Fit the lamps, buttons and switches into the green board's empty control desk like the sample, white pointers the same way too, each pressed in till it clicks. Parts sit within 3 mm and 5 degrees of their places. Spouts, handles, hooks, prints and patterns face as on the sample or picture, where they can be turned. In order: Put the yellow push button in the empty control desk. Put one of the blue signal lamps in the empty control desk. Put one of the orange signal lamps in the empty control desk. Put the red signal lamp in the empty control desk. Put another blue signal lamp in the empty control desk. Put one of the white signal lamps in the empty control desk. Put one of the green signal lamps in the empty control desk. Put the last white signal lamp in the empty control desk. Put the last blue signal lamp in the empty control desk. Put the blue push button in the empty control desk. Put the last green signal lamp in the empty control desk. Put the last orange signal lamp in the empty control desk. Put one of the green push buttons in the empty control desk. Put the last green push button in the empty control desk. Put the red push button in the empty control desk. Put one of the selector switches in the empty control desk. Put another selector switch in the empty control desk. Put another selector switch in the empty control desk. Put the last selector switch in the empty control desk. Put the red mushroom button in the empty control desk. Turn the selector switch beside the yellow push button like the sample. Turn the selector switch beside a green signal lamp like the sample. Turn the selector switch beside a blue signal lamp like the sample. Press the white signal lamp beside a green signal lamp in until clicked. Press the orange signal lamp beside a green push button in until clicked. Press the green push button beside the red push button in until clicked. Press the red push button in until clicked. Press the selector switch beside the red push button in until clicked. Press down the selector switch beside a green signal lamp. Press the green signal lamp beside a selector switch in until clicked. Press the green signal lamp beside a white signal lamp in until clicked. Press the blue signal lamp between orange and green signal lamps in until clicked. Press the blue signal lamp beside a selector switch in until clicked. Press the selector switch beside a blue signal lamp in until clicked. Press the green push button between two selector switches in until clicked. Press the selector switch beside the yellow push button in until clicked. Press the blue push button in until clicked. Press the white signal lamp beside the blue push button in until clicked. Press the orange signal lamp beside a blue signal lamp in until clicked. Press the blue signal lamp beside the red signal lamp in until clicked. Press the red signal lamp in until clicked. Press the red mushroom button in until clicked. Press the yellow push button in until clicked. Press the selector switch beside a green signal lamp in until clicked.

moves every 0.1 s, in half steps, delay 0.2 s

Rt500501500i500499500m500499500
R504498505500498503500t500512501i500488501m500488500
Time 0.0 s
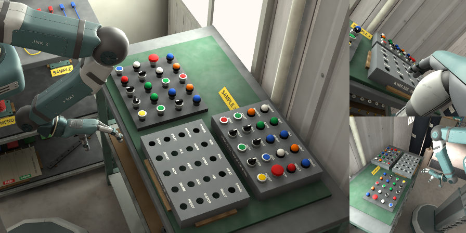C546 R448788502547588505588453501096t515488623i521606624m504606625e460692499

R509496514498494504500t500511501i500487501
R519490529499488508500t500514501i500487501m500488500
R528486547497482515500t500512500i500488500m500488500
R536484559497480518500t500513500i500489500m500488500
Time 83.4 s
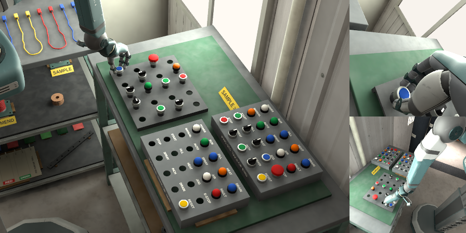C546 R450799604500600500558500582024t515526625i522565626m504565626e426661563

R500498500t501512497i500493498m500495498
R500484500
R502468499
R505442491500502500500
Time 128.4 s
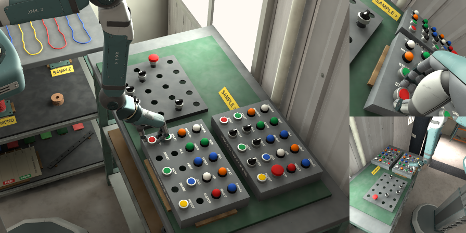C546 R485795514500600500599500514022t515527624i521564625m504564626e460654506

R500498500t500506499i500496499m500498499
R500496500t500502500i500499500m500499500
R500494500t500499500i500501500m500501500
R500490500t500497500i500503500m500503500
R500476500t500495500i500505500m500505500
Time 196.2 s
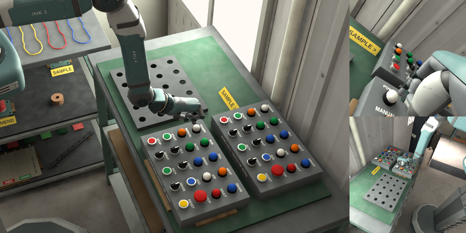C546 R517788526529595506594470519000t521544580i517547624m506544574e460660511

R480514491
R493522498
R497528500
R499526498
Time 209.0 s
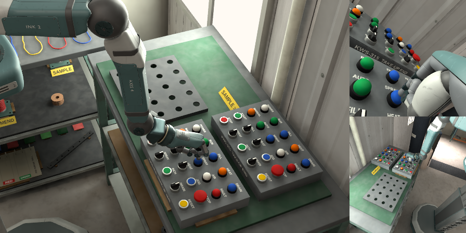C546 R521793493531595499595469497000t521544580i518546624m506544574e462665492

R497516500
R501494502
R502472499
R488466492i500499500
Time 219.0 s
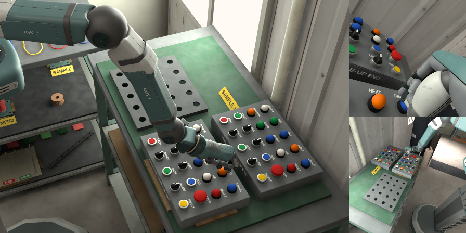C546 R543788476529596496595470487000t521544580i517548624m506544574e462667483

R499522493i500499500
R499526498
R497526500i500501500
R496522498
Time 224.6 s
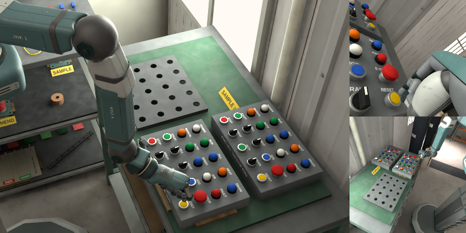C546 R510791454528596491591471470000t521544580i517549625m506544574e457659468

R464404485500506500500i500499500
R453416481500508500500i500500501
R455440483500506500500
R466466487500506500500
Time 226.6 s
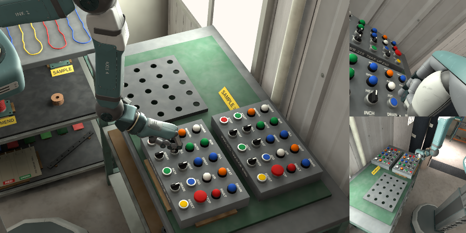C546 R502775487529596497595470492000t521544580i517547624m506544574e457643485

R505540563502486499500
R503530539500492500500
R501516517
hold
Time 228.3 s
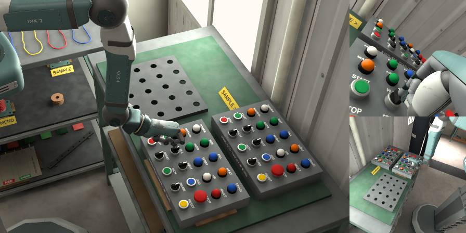C546 R503791503531595501595469503000t521544580i517547624m506544574e462662498

hold
Ri500499500
R502530499
R502504499
R502474499
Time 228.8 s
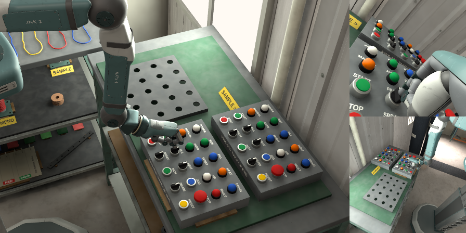C546 R502791503532595502595468503000t521544580i517549625m506544574e462663498

R503442497i500497499
R495416497i500499500
R488406492500502500500
R483404486500504500500
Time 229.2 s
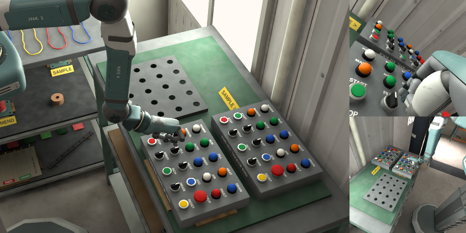C546 R503786503530596501595470504000t521544580i517548625m506544574e461656498

R472412476500506500500
R462424469500506500500
R463450471500506500500
R472474479500506500500
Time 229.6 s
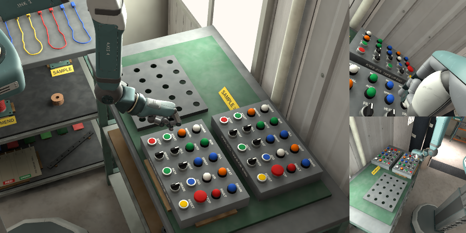C546 R500768501530595501595470502000t521544580i517547624m506544574e454636495

R488490489
hold
R499500498
hold
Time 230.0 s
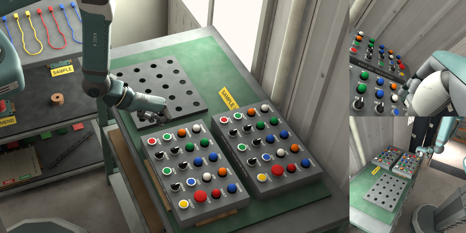C546 R493758496530595499595470498000t521544580i517547624m506544574e450629493

hold
Rt499501508i499510503m500500504
Rt498492529i497529505m499505522
Rt495468543i500547502m498528544
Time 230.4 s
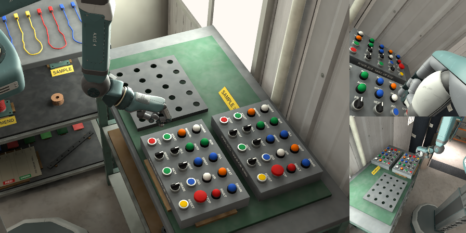C546 R493758495530595499595470497000t521544580i517547624m506544574e450628493

Rt495449535i503544499m498552545
Rt496453517i503533496m499552529
Rt498469501i502520496m500534510
Ri503510497m500519500
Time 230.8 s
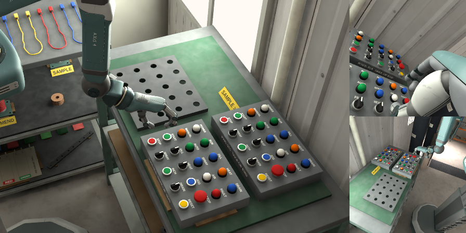C546 R493758495530595499595470497061t516509625i518592628m504577622e450628493

Ri503504499
hold
hold
Rm500501500
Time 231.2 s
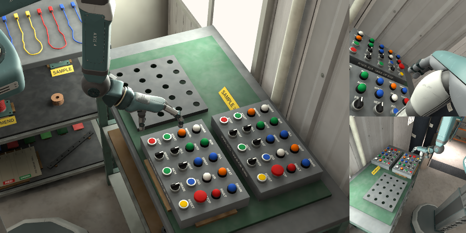C546 R493758495530595499595470497096t515488623i521606624m504605625e450629493

hold
hold
hold
hold
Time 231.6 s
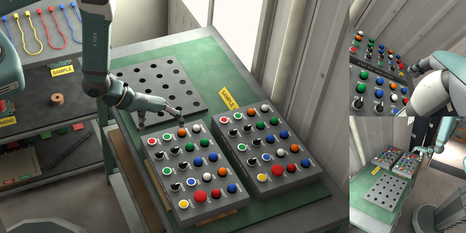C546 R493758495530595499595470497096t515488623i521606624m504606625e450629493

hold
hold
hold
hold
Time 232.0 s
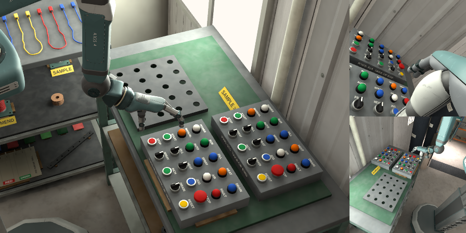C546 R493758495530595499595470497096t515488623i521606624m504606625e450629493

done
